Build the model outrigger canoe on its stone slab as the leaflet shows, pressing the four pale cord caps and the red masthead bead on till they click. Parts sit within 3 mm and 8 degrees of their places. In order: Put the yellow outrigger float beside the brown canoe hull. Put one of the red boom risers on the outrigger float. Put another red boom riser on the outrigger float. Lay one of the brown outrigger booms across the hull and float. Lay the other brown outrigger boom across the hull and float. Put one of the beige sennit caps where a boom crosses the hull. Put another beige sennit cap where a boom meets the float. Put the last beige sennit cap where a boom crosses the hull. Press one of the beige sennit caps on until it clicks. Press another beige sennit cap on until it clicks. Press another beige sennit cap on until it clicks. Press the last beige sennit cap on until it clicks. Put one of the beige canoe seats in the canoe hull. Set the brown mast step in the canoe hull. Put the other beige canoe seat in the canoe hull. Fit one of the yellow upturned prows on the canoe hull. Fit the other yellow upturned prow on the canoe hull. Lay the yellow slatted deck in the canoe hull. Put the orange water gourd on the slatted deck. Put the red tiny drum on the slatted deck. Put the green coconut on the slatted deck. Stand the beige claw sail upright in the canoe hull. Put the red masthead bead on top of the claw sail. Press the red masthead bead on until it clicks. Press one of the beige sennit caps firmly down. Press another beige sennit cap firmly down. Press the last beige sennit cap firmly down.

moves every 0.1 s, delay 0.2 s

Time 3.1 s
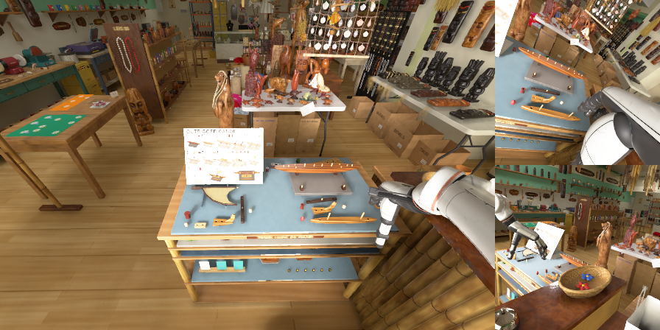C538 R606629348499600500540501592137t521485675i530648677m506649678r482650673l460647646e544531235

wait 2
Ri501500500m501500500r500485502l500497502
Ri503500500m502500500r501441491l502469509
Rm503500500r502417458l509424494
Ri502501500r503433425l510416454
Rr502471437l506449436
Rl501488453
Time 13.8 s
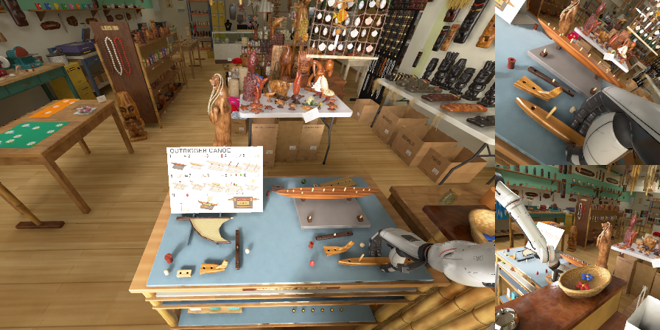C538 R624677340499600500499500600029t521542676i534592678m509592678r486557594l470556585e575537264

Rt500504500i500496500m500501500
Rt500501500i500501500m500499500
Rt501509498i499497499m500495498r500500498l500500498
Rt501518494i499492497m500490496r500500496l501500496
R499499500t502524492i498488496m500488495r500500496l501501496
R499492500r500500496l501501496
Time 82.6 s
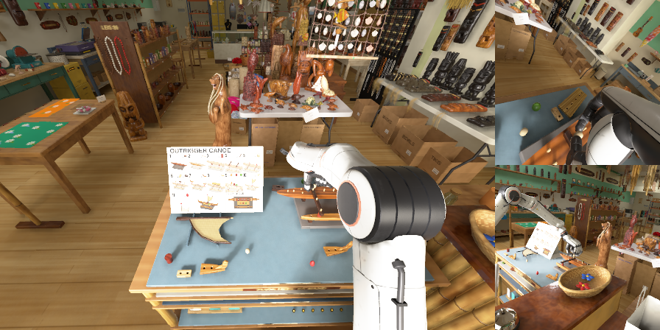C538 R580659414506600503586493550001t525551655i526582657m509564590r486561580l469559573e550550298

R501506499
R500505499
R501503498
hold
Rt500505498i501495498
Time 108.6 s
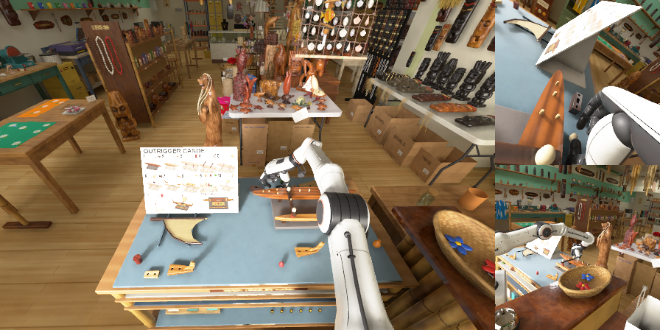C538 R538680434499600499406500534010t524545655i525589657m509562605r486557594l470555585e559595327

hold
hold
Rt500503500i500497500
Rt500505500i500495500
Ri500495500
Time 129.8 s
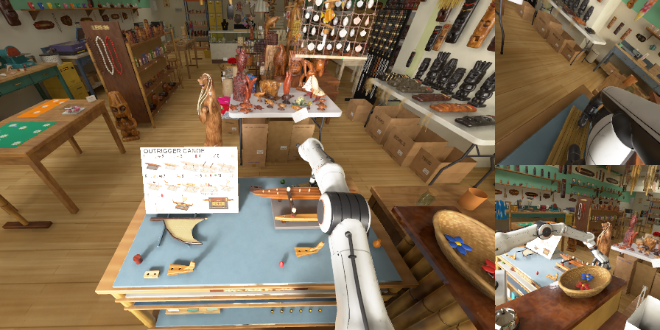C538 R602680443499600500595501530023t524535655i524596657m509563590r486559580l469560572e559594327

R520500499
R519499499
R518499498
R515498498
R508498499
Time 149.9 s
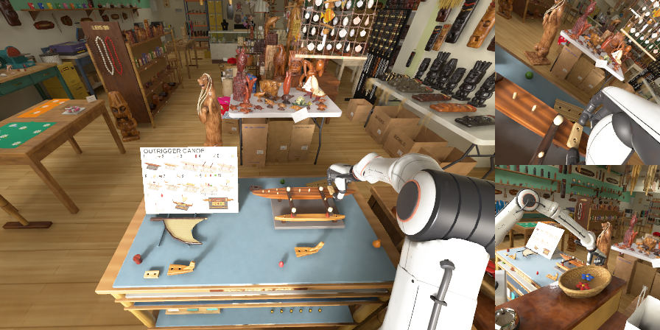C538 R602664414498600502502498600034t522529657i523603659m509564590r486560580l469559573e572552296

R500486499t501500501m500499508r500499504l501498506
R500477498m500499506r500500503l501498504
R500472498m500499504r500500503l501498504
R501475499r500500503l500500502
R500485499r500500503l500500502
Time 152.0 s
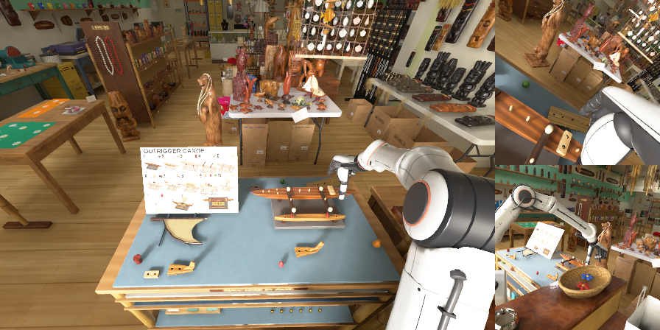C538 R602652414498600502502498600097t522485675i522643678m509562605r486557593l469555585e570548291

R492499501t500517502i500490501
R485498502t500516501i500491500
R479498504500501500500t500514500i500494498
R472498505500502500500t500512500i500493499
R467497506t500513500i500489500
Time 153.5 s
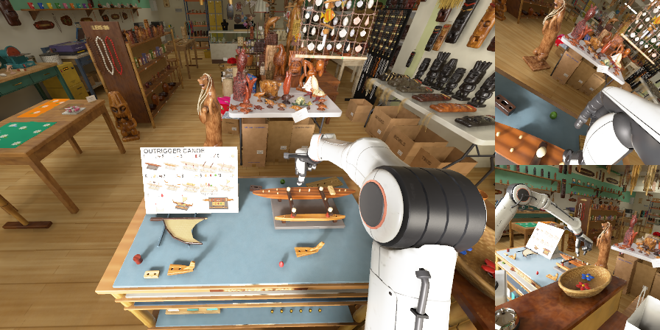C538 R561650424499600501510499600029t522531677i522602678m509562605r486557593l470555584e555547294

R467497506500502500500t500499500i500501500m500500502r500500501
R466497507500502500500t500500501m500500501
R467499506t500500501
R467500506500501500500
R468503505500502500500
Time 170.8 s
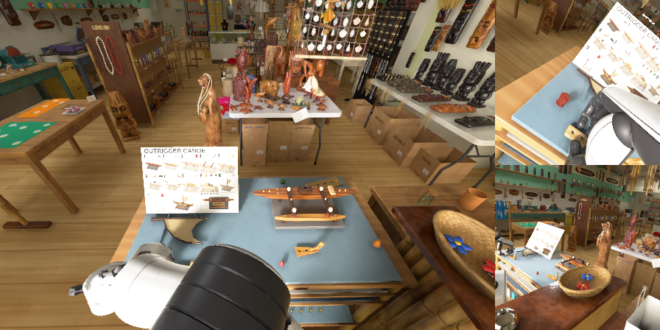C538 R421684333500600500499500600012t524544655i524592657m509561605r486557594l470556585e498552267

R501501499t500501500
Rt500502500i500495500
Rt500503500i500495500
Rt500503500i500495500
Rt500500499i500498499
Rt501503497i501495497m500501497r500500497l500500497
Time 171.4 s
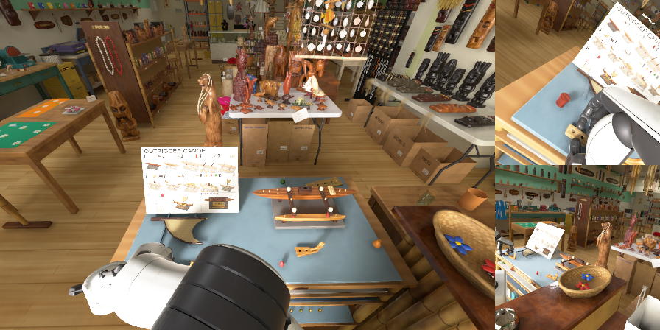C538 R421683333500600500499500600006t524547655i525587657m509561605r486557594l470556585e498552267

Rt501507496i502491495m500500495r500500496l501500496
Rr500500496
R497500498t501508497i501492497m500500495r500500496l501501496
R493499496m500500496r500500496
R489499494m500500496r500501496l501501497
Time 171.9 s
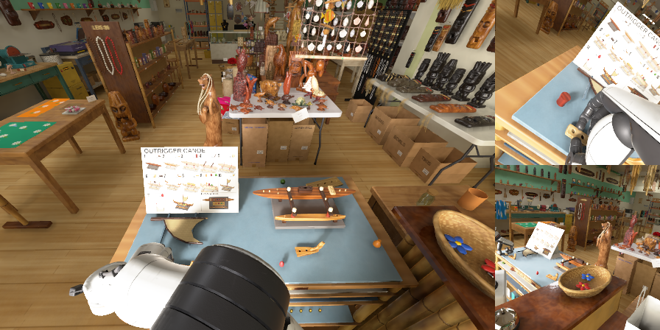C538 R421684333500600500499500600005t525547654i526585655m509561600r486557589l470556581e498552267

R487499494m500500496r500501496l500501497
R489500495m500500496r500501496l500501497
R492500497m500500496r499501496l500501497
R497499498m500501497r499501497l500501497
hold
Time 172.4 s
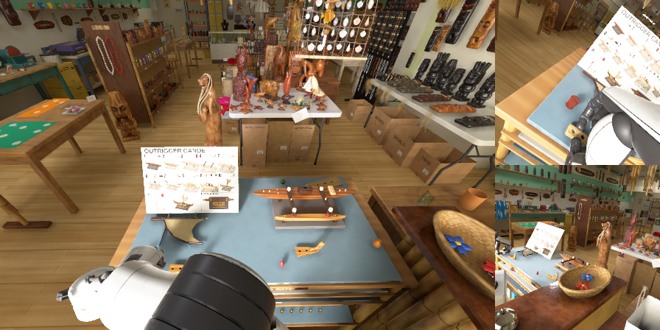C538 R415684330500600500499500600005t525547654i525585656m509562593r486558583l470558575e495554266

Rm500502498r500502498l500501498
hold
Rt500506498i501494498
Rt500502499i500498499m500499501r500499501l500500501
Rt500499500i500501500
Rt500499500
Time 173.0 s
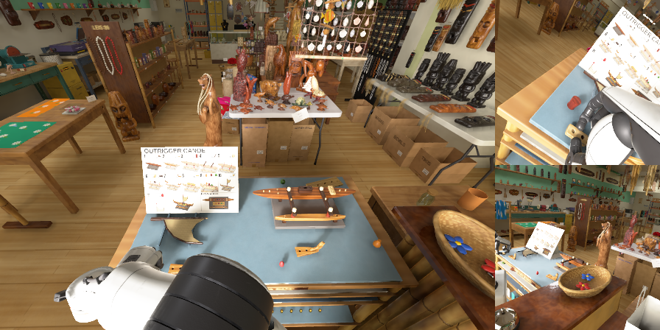C538 R414684330500600500499500600006t525547654i525585656m509564589r486560579l469559572e494554266

Rt500498500i500502500
Rt500498500i499503500
Rt500494500i499506500m500499503r500499502l501499501
Ri499507500m500499508r500500505l501497504
Ri499506501m500499510r500499505l502496505
Rt500499501i500504501m500500509r500499509l501498507
Ri500503501m500500506
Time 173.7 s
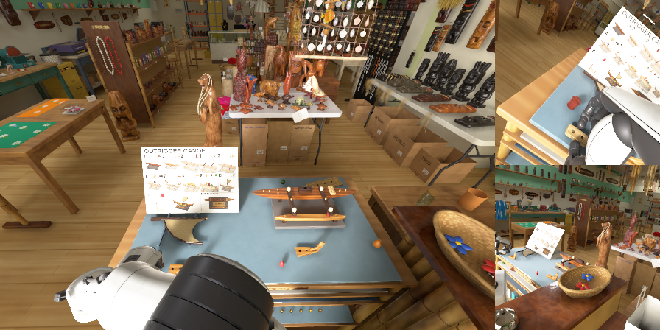C538 R414684330500600500499500600015t524541654i524592656m509562594r486558583l469558575e494554266

Rm500500504r500500506l500501504
Ri499502501l500500503
Ri499501501
Rm500501501l500500502
R501498500t499496500i499505501
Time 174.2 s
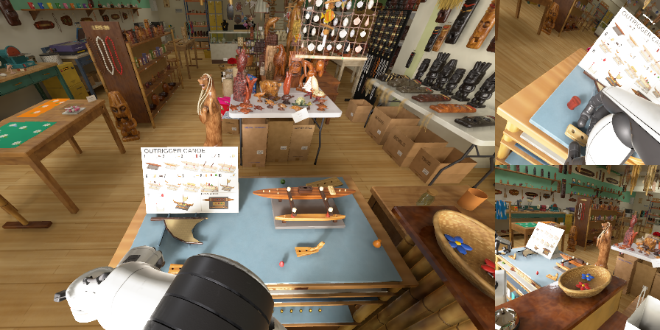C538 R414684330500600500499500600017t524540655i524595656m509561604r486557593l470556582e494554266

R501492500500501500500t498491503i498511504
R501485500500503500500t497489506i497513507
R500482500500509500500i499506505
R500484500500515500500t499497503i500500502
R500489499500517500500
R501492499499518500500i500498500
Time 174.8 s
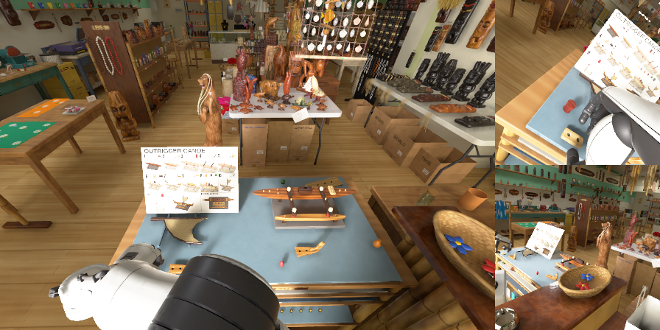C538 R414678330500600500505500600035t522528660i521608663m509562605r486557593l469556585e495553265

R501495499499519499500
R501496500500518499500
R500497500500518500500
R501498499500519500500
R501498499500519499500
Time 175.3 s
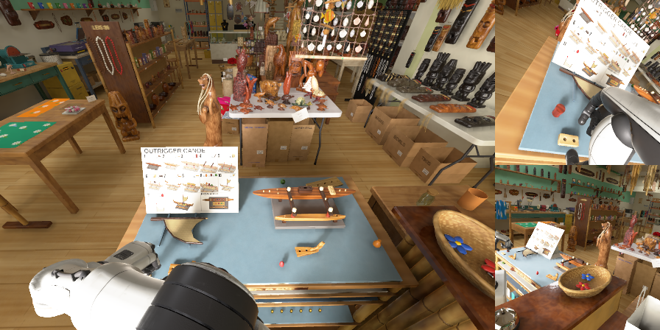C538 R414675330500600500535500594034t522528661i522605663m509562605r486557593l469556585e490558265

R500498500500518499500
R500498500499518500500
R501499500499518500500
R502499500500518500500
R501499500500518500500
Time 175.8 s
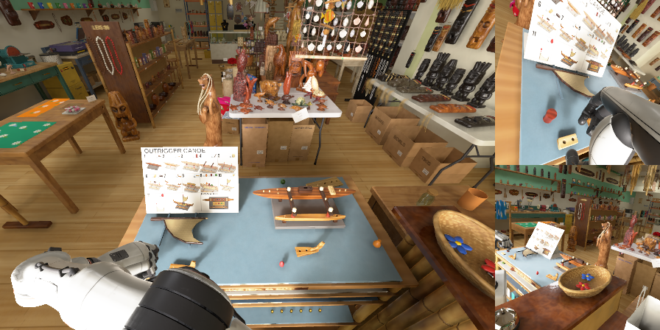C538 R414673329500600500566500575034t522528661i522605663m509562605r486557593l469556585e483566268

R501498500500518500500
R501498500499518500500
R501499500499518500500
R501499500500518500500
R502500500500518500500
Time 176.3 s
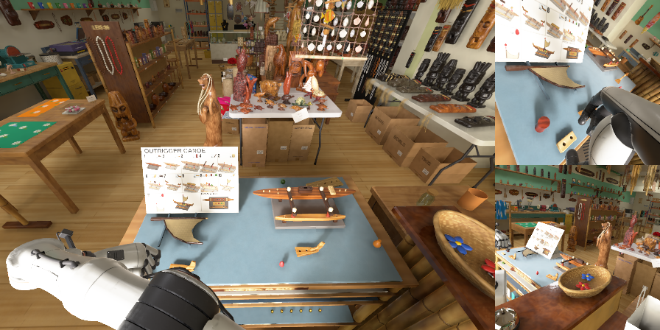C538 R413672329500600500589500545034t522528661i522605663m509562605r486557593l469556585e478576272

R502501500499518500500
R501503500499517500500
R501504500500514500500
R502505500500510500500
R502506500499505500500
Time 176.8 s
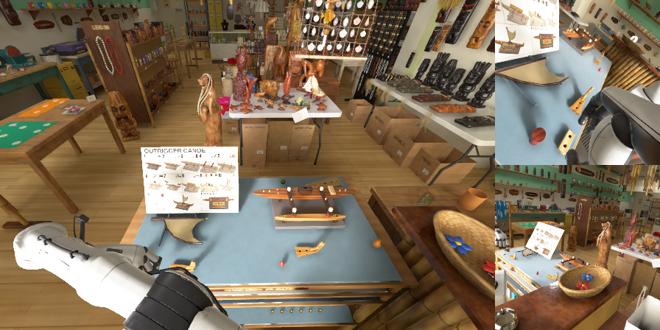C538 R413673329500600500599500512034t522528661i522605663m509562605r486557593l469556585e474589277

R502504500499502500500
hold
hold
hold
hold
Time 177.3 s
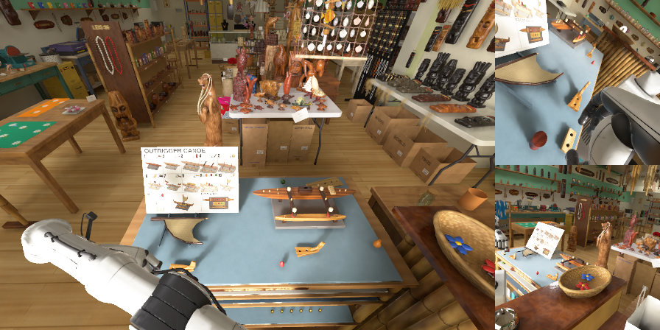C538 R413675329500600500600500502034t522528661i522605663m509562605r486557593l469556585e473595279

hold
R502500499
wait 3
R502504500
R502509500
R502516499
R501518499
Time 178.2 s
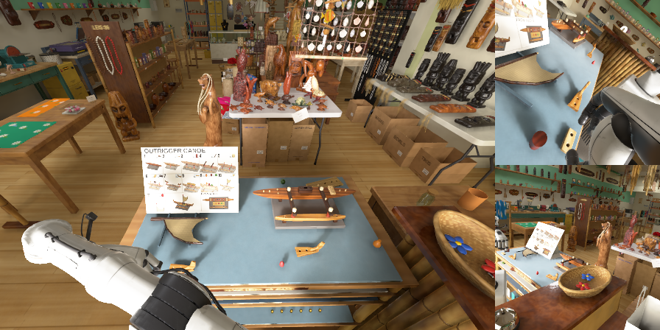C538 R413675329500600500600500502034t522528661i522605663m509562605r486557593l469556585e473595279

R501515500
R501508500
R502508500
hold
Rt501499501
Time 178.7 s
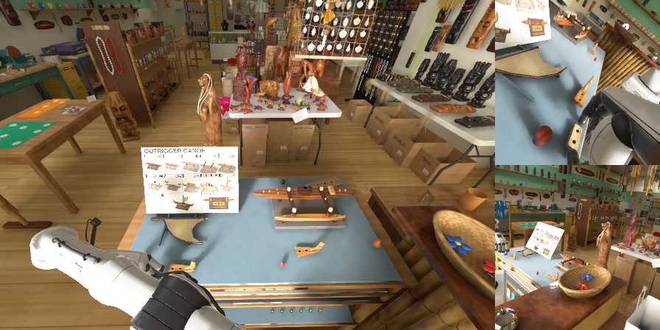C538 R413682329500600500600500502034t521529661i522605662m509562605r486557593l469556585e472597280

hold
Rt501502497i501496495
Rt502505494i502494494
R502506500500500500500
Ri501496499
Rt500499504i500499500l501500499
Rt499503503i500496499m500500496r499500497l501500497
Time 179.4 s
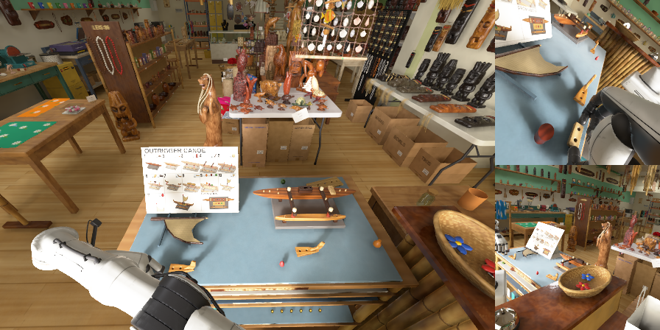C538 R413683329500600500600500502028t523533655i524600656m509562605r486557593l469556585e472598279

Rt500508501i501493498r499500496l501501496
Rt500508500m500500495r500500496l501501496
Rt501510495i501492497m500500495r500500496l501501496
Rr500501496l501501497
Rm500500496r500501496l500501497
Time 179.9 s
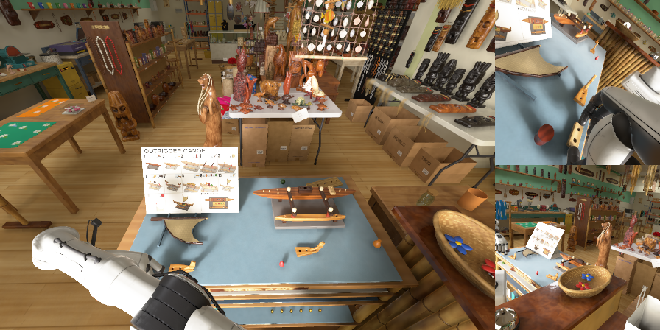C538 R413683329500600500600500502027t523533657i524599656m509562601r486557590l470557581e472597279

Ri501492498m500500496r500501496l500500497
Rt501509497m500500496r500501496l500501497
R502499500m500500496r500501496l500501497
R504492501500499500500m500500496l500501497
R507485503500498500500m500501497r499502498l500501498
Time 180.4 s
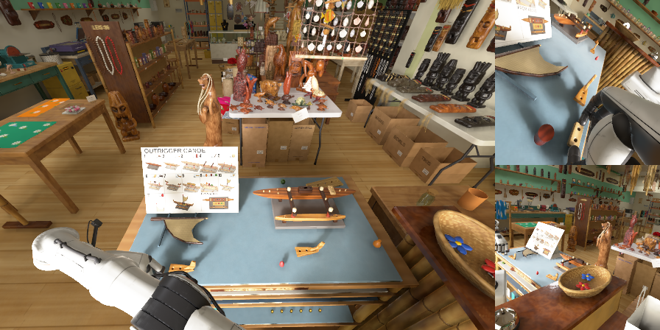C538 R413684329500600500600500502026t523533655i524598656m509562594r486558583l470558575e472598279

R517480511500495501500
R528480518500491500500
R538483524500487500500
R543488528500485499500
R545491530500485499500
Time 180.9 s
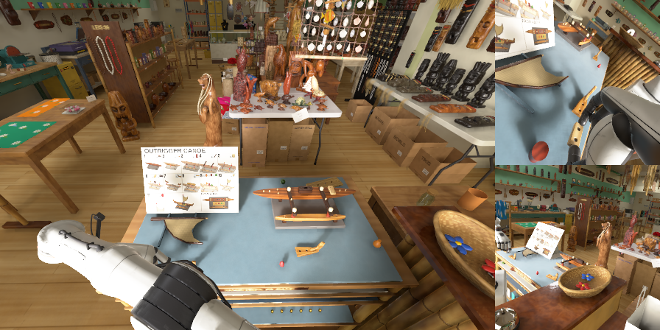C538 R420677333500600500599500510027t523533655i524599656m509563590r486560580l469560573e477584279

R546492531501485499500
R546492531501485499500
R547492531501484499500
R547491531501484499500
R546491530501484499500
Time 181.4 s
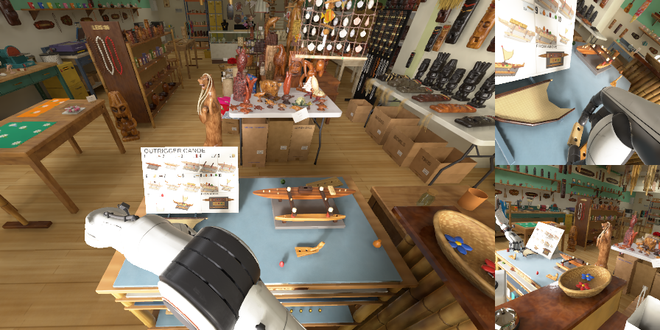C538 R444672349499600499592501538027t523533655i524599656m509563590r486560580l469560573e493562280

R545492531502484499500
R545492531502485499500
R546492531501485499500
R546492531501484499500
R546492531502484499500
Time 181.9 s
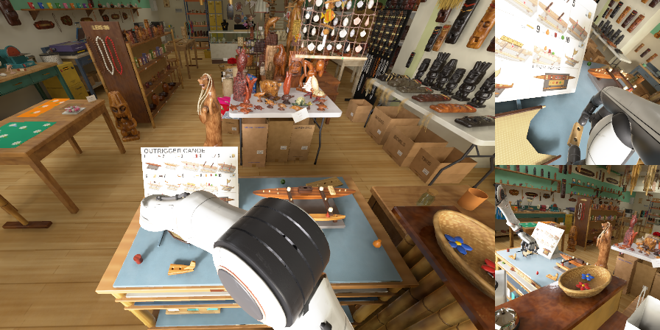C538 R469669365499600500577501564027t523533655i524599656m509563590r486560580l469560573e511549280

R547491531502485499500
R547491531502485499500
R547492531502484500500
R547492531502484500500
R546491531502485499500
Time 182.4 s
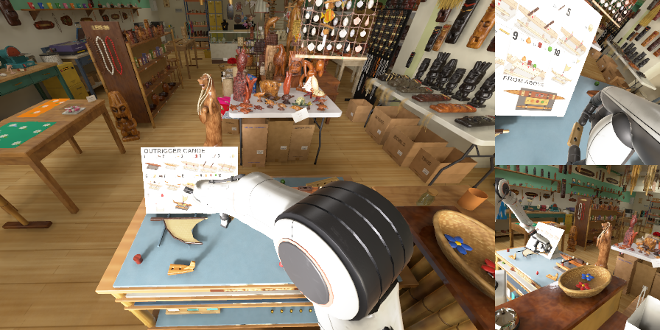C538 R491665380500600500557500582027t523533655i524599656m509563590r486560580l469560573e526542279

R546491532502485499500
R546491531501485500500t500508499i501491497m500501499r500501499
R542492528501486500500
R538492525502488500500
R534493522502489500500
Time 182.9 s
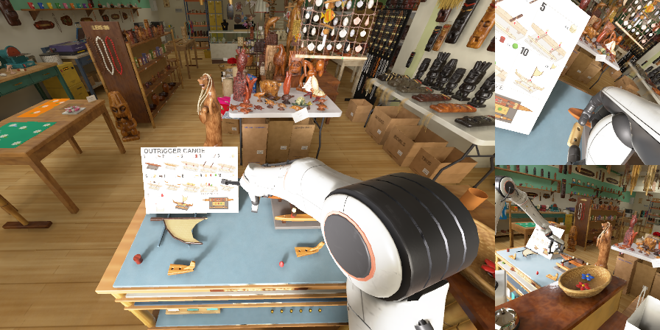C538 R518662398500600500527500596027t523533655i524599656m509564589r486561580l469560573e538540282

R531495521502490499500
R529497520502491499500
R525500516501492500500
R518503510501495500500
R511505506501497500500
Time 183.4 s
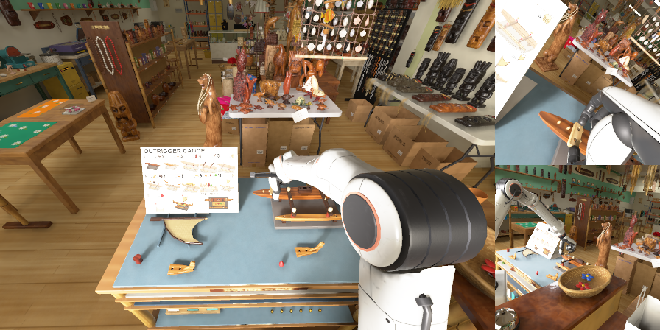C538 R534660409500600501507499600027t522533655i524599656m509564589r486561580l469560572e546543287

R505503502
hold
hold
hold
hold
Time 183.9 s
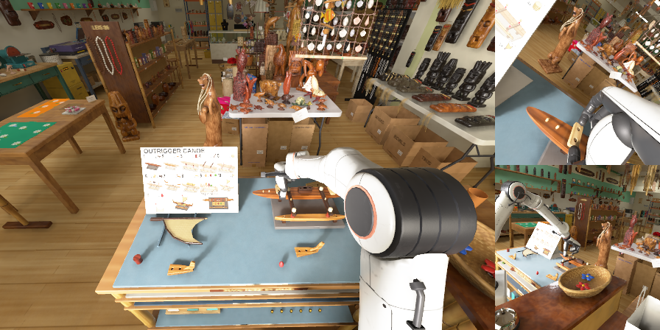C538 R540662414500600501500499600027t522533655i524599656m509564589r486561580l469560572e548544291

R499498498
R499498497
hold
hold
R500501500500501501500
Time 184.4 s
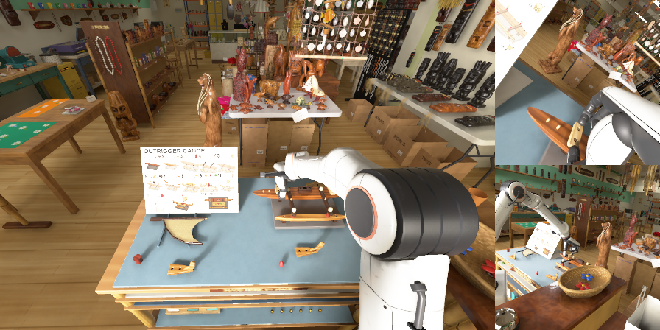C538 R540661413500600502500498600027t522533655i524599656m509564589r486561580l469560572e548544290

R500502500499501502500
R501504499
R501506499
R501506498
R500505498
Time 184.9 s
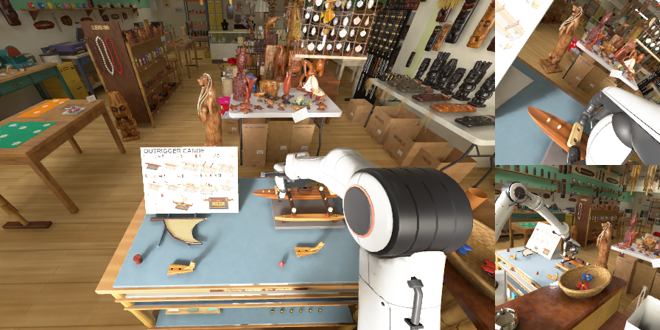C538 R540663414498600500501500600027t522533655i524599656m509564589r486561580l469560572e548545291

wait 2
R501499499t501506498i501493498
R501498499t500502499i500498499
Rt500499500i500501500
R500498498t500499500i500501500
Rt500498500i500502500
Rt499498501i499502502
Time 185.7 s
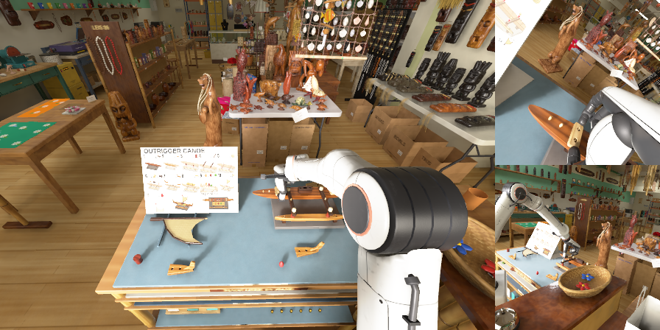C538 R540665414498600501501499600030t522531655i523600656m509564589r486561580l469560572e548546292

Rt498497505i499503506m500499503r500499502l500499502
Ri499503507m500499508r500500505l500500504
R501497499t502504498i501497497m500498516r500497514l501496512
R501490499t502504497i500498498r500497511
R501482498500502500500t502506497i501496498m500499504r500498505l501498504
R501479494500507500500t501503498i501498498m500500502r500500502l501500501
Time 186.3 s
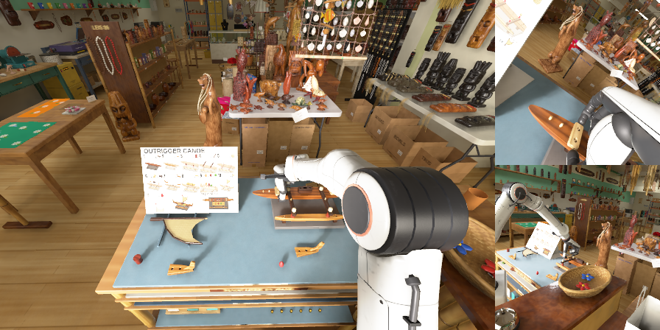C538 R540665413498600501501499600032t521529659i523603661m509562598r486559586l469558578e548545292

R502481489500512500500t500501501i500498499m500500501r500500501
R503486486500516500500t500503501i500496499m500500497r500500497l501501498
R504491486500518500500t500500499i500499499m500500501r500500501l500500501
R504495486499518500500t499495502i500500498
R504497485499519499500t501499498r500500502
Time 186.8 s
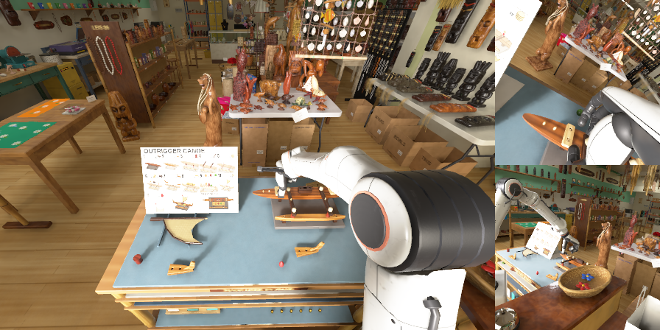C538 R541656410498600501517499598024t523535657i523598658m509562604r486557592l470556583e547541285

R504498485499520499500i500501500
R504499485499520499500
R504500485499519499500
R505500484499519499500
R504500484499519499500
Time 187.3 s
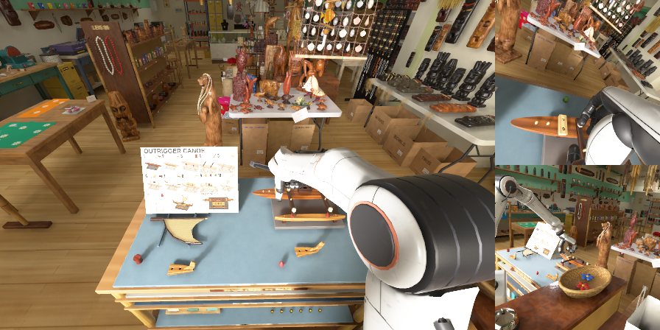C538 R542654404498600502548500588024t524535655i524598656m509562606r486557594l470555585e544539281

R504500484499519499500
R504501485499519500500
R505501485499519500500
R504501484499520499500
R503500484499520499500
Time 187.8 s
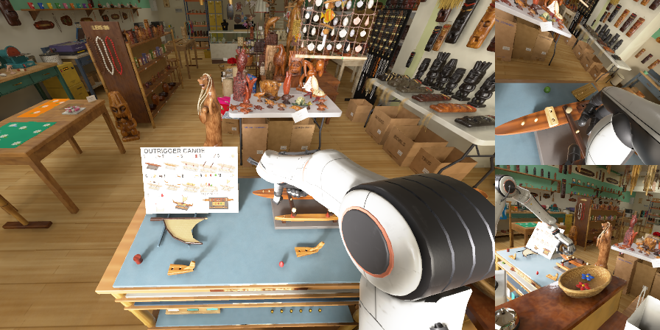C538 R544654396499600502576499565024t524535654i524598657m509562606r486557594l470555585e541539281

R504501485499519500500
R505501485498519500500
R504501485498519500500
R504501484499519500500
R504500484499520500500
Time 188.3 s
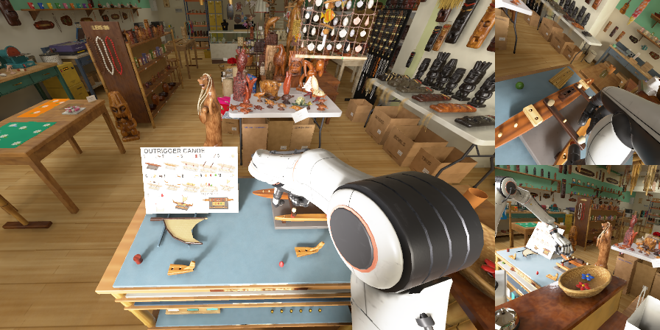C538 R547654388500600502595500530024t524535654i524598657m509562606r486557594l470555585e539541283

R504500485499520500500
R504501485498519500500
R505501485498519500500
R505501485499519500500
R504501484499519501500
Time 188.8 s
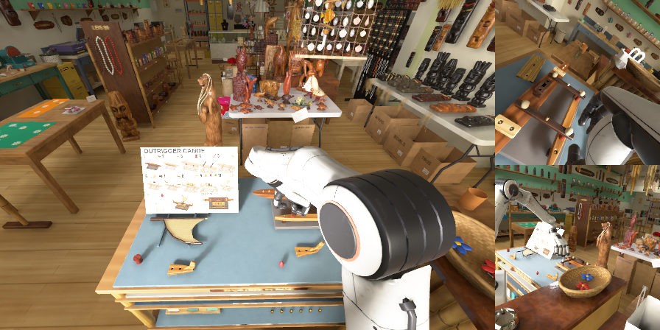C538 R548654380500600502600500493024t524535654i524598657m509562606r486557594l470555585e538543286

R504500484499519501500
R504500485499519500500
R504501485499519500500
R505501485499519500500
R505500485499520501500
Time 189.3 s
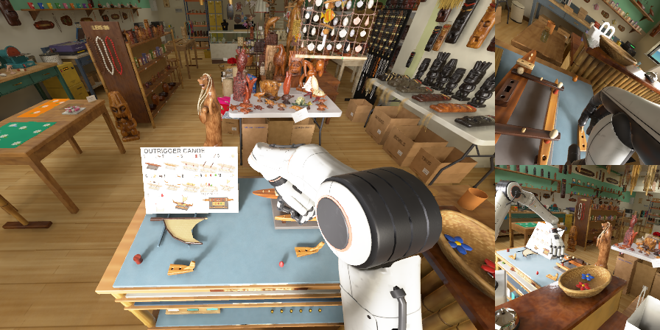C538 R550655372500600501591500458024t524535654i524598657m509562606r486557594l470555585e538545290

R504499485499519501500
R504500485499519501500
R504501485499519500500
R505502485499519500500
R505502485500519501500
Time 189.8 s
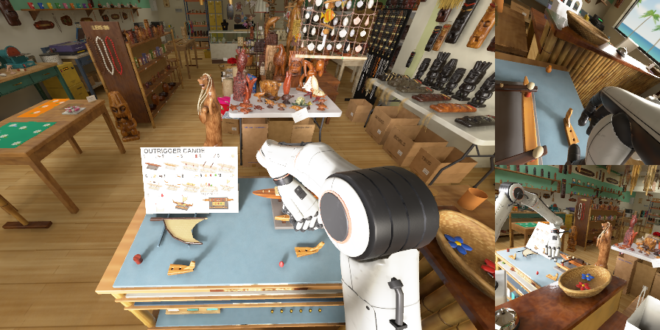C538 R552655364500600501570500428024t524535654i524598657m509562606r486557594l470555585e541546292

R504503485500519501500
R504504484500519500500
R504507484499519501500
R505510485499519501500
R505516487500518501500
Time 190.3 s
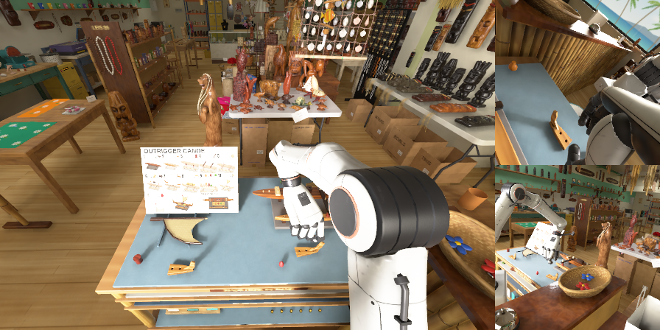C538 R554657357501600501539500408024t524535654i524598657m509562606r486557594l470555585e544546293

R504521487500516501500
R503521490500510501500
R501516495500504501500
R500509498500502500500
R501503499
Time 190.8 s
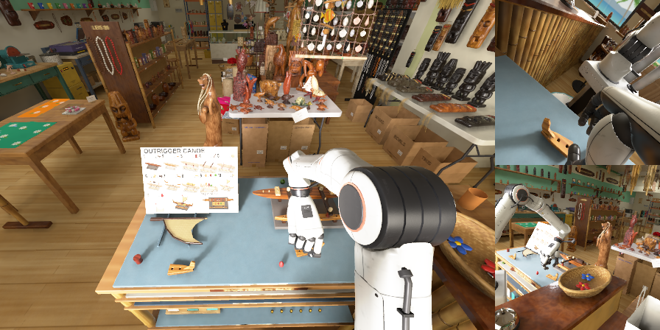C538 R555666350500600500510500400024t524535654i524598657m509562606r486557594l470555585e548547295

hold
hold
R501504498
R501510499
R500517499
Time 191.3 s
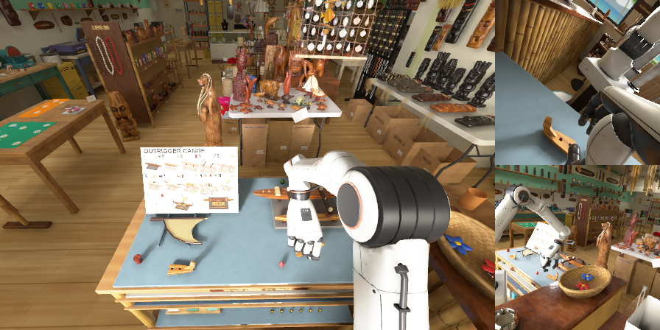C538 R555669350500600500508500400024t524535654i524598657m509562606r486557594l470555585e549548296

R500521499
R501523499
R501521499
R500515499
R500509498
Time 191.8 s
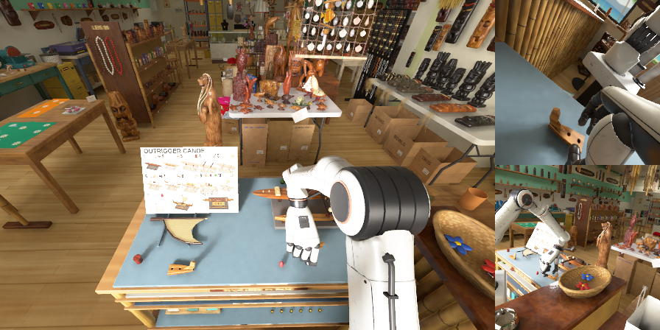C538 R556680350500600499508499400024t524535654i524598657m509562606r486557594l470555585e548552301

hold
R501501499
hold
hold
Rt500506500i500496501
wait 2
Ri500496500
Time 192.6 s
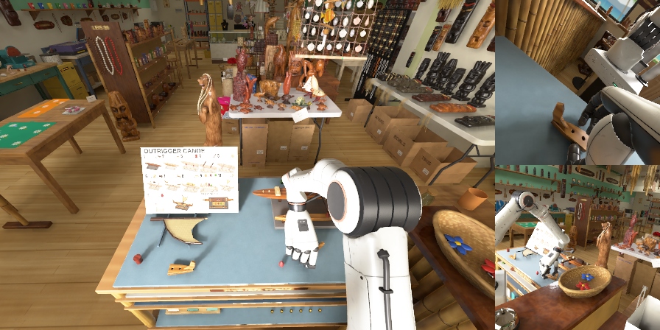C538 R555684350500600499508499400022t524536654i524598656m509562606r486557594l470555585e548554303

Ri500495500
Rt500501500
Rt500502500
Rt500503500i500496501
hold
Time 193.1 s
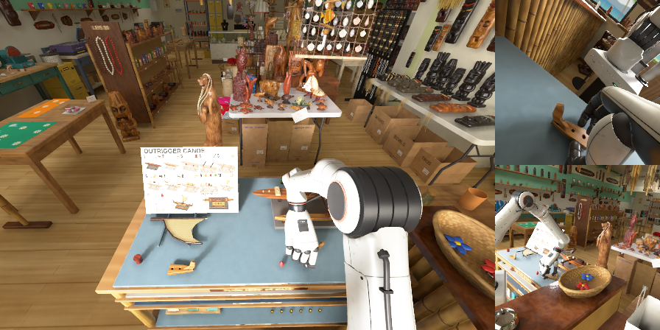C538 R556684350500600499508499400016t524541654i524594656m509562606r486557594l470555585e548554303

Rt500502500i500496501
Rt500500499i500498499m500500499l500500499
Rt501505497i501493497m500500496r500500496l501501497
Rt501510496i502488495m500499495l501501496
Rt501511496i502488496m500500495r500500496l501501496
